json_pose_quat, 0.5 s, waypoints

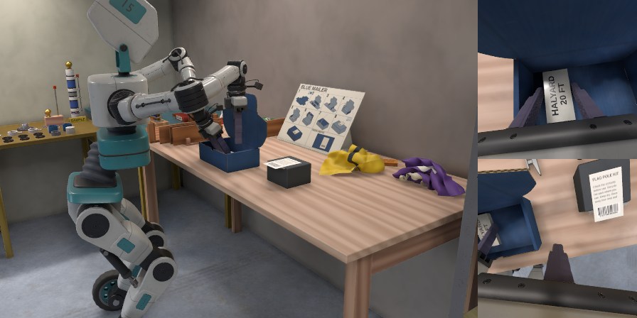R 436 -281 143, 0 0 -100, -13 -99 0, 0. L 456 -36 21, 49 12 -87, 23 -97 0, 65. Base. Camera -41 -1755 536, 30 91 -29, 95 -31 -2
{"right": {"position": [0.436, -0.281, 0.143], "rotation": [0.002, 0.998, -0.065, 0.002], "gripper": 0.000}, "left": {"position": [0.456, -0.036, 0.021], "rotation": [0.030, -0.959, -0.113, -0.257], "gripper": 0.065}, "base": [0.000, 0.000, 0.000]}

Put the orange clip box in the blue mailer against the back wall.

{"left": {"position": [0.456, -0.036, 0.075]}}
